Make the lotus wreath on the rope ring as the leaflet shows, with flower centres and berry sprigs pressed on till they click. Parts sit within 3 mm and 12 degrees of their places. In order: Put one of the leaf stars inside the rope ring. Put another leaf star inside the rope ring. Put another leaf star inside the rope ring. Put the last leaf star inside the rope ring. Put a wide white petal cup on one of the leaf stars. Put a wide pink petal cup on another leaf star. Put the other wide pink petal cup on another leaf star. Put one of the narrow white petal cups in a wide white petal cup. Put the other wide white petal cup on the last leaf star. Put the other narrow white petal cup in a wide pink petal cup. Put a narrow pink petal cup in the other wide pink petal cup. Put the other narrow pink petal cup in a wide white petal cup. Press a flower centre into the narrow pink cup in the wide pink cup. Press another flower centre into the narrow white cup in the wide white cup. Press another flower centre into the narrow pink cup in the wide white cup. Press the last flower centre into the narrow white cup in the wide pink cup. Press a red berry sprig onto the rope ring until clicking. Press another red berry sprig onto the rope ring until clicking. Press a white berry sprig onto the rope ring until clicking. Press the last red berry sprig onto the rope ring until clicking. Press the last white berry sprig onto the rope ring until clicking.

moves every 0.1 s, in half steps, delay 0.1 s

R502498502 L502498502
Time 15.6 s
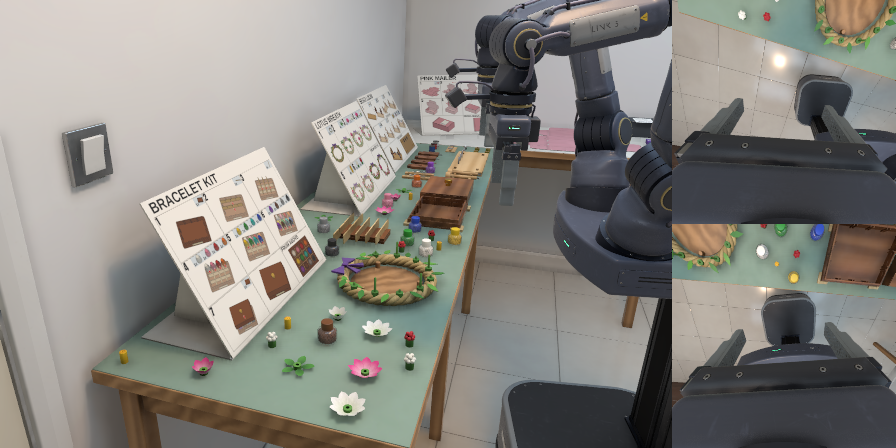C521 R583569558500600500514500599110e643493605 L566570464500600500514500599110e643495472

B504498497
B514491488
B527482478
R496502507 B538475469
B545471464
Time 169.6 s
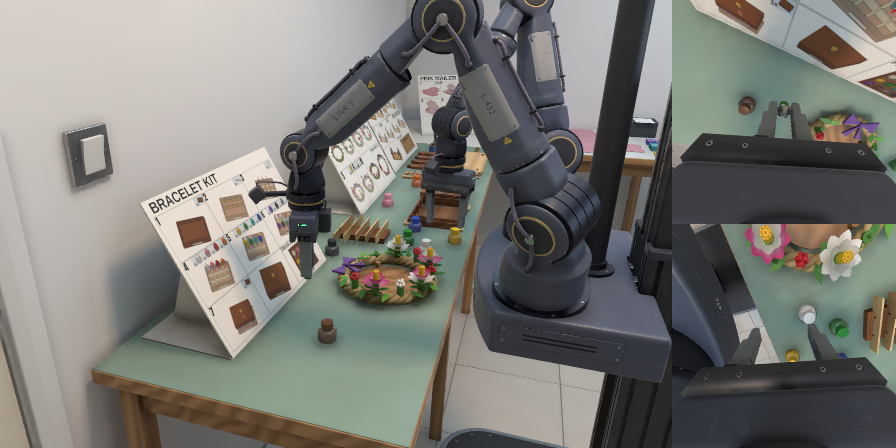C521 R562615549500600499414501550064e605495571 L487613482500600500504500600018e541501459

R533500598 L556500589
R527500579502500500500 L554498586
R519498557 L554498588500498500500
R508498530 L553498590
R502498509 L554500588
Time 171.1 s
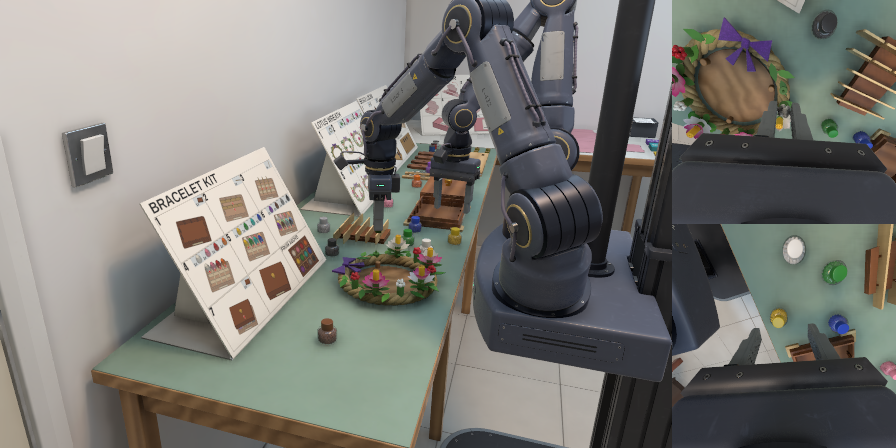C521 R568615568500600500414500550064e616494572 L521615537500600500500500600018e557505489

R502500498
hold
L501498496
L499498494
hold
R500498498
hold
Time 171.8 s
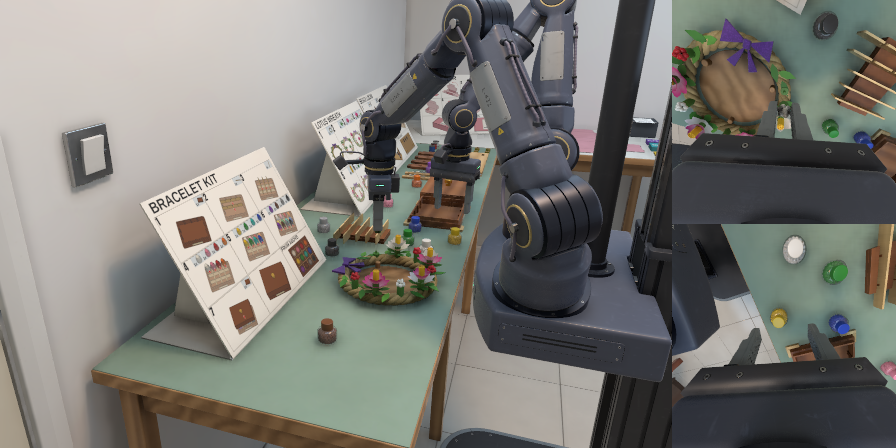C521 R568615568500600500414500550064e616494572 L520614536500600500500500600018e557505489

hold
L498502498
L496508499
L498526500
L500542498
L503544496
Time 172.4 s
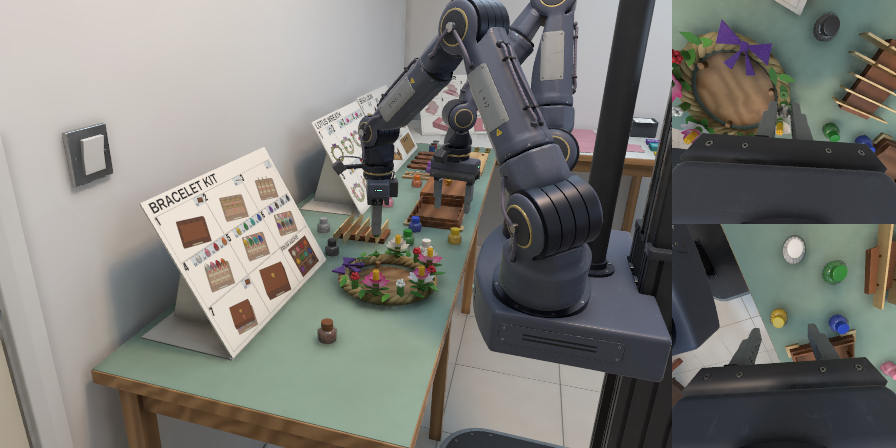C521 R568615568500600500414500550064e616494572 L520619536500600499501501600018e556506490

L500532498
L500524498
L500516498e500508510
L503512496e500506508
L503510496e499506506
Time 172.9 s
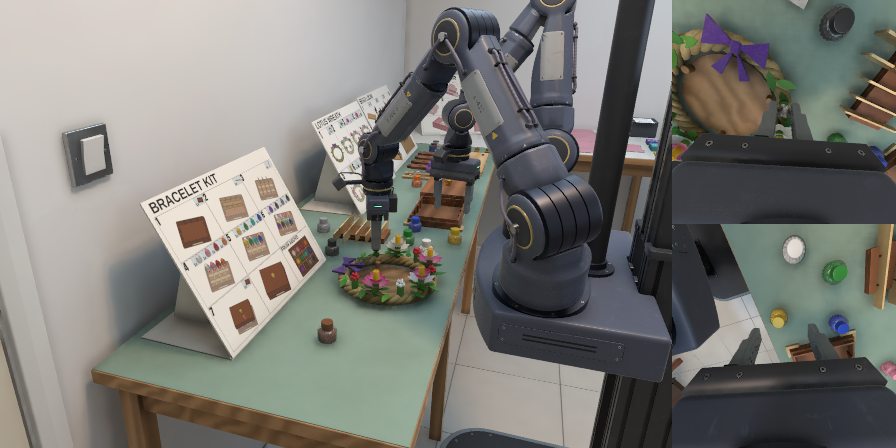C521 R568615568500600500414500550064e616494572 L520627536500600500500500600018e554510495

L500506498e497504504
L500502498e498502502
Le498500502
hold
hold
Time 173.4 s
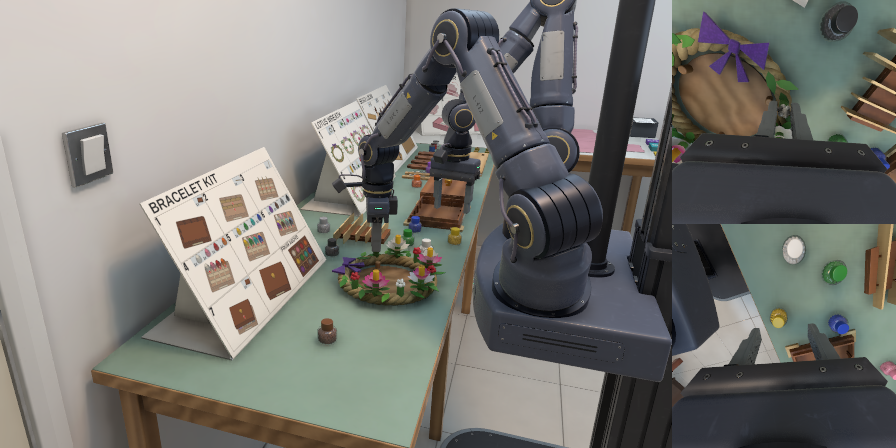C521 R568615568500600500414500550064e616494572 L520627536500600500500500600018e553511495

L500508498
L500516498
L500516498
hold
hold
L500504498
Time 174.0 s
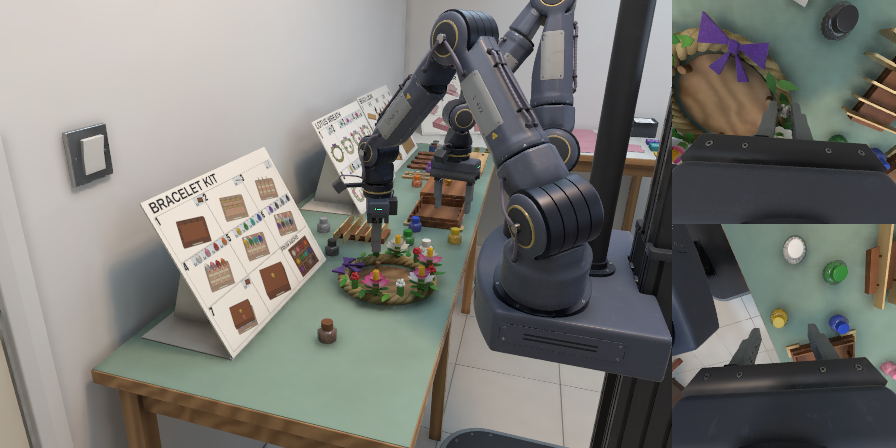C521 R568615568500600500414500550064e615494572 L520628536500600500500500600018e553511496

L500496498
L500494498
hold
L503494496
hold
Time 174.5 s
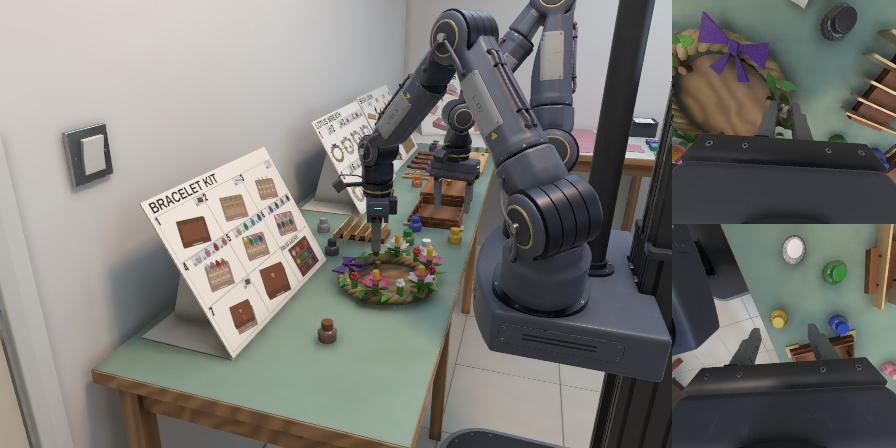C521 R568615568500600500414500550064e616494572 L520627536500600500500500600018e553511495

hold
L500500498
L500504498500500500510
L500502498500500500509
hold
hold
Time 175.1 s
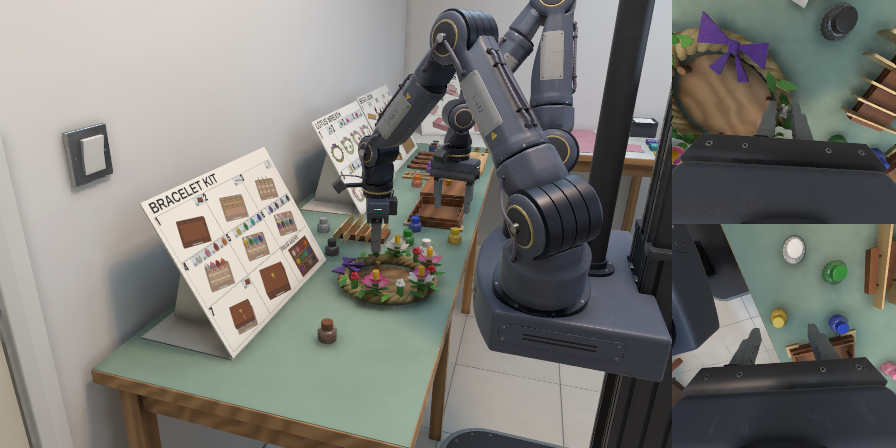C521 R568615568500600500414500550064e616494572 L519628536500600500500500600025e553511495

L502500498
hold
hold
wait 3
L501476496
L504448493500500500540
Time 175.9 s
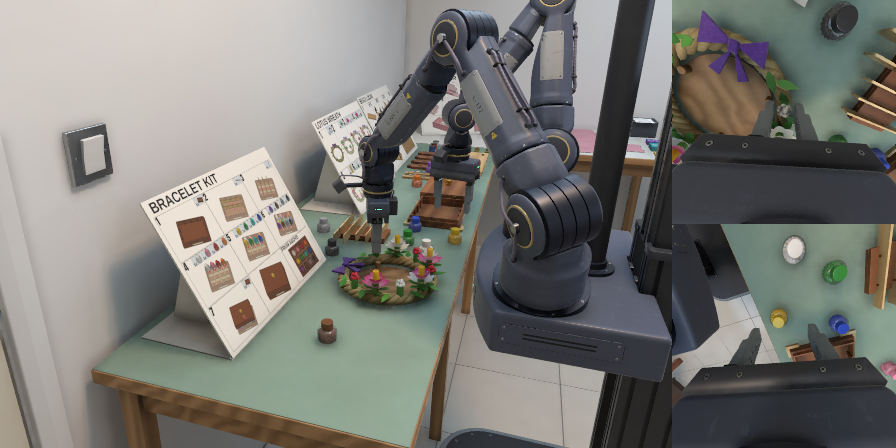C521 R568615568500600500414500550064e616494572 L520627536500600500500500600027e553511495

L509426484500500500540
L516416471500500500540
L521416457500500500540
L527422446500500500540
L530426443500500500530
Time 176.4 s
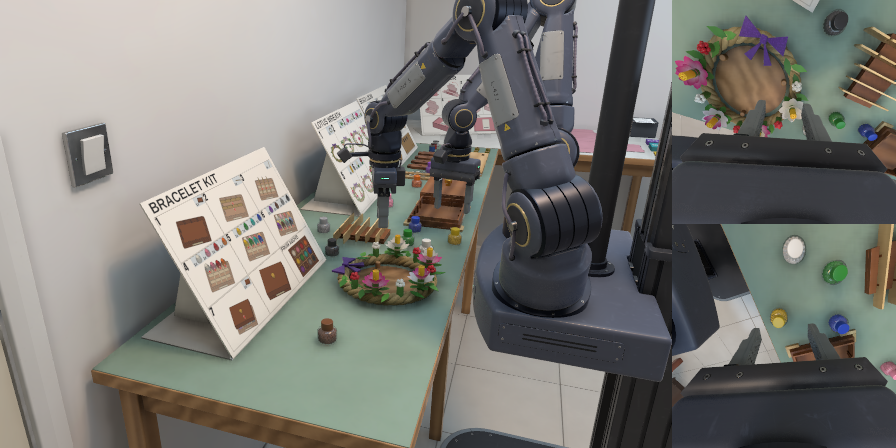C521 R568615568500600500414500550064e616494572 L523607529499600500501500600057e560500482

L530432443
L524448454
L517466467
L507482483
hold
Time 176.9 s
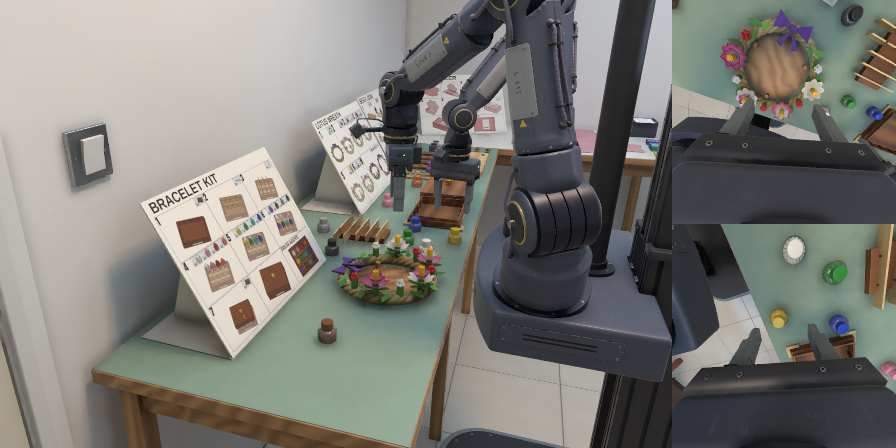C521 R568615568500600500414500550064e616494572 L529592517499600500501500600080e568492463

hold
L502500498
hold
hold
hold
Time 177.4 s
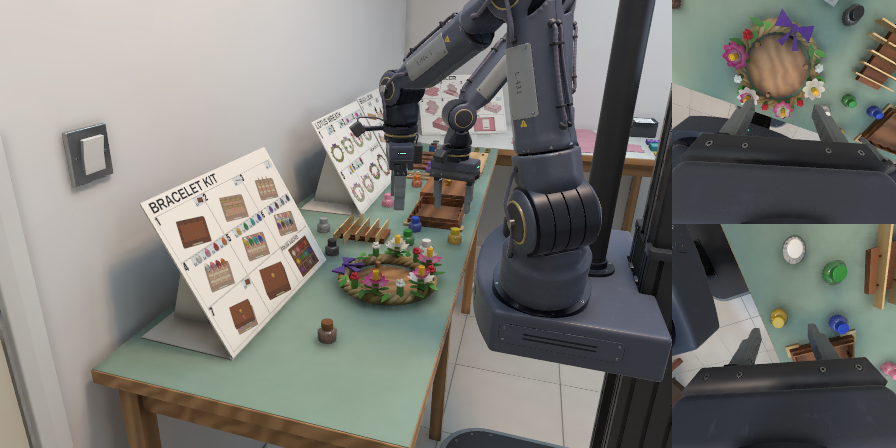C521 R568615568500600500414500550064e616494572 L529592517500600500501500600080e568492463

hold
hold
hold
hold
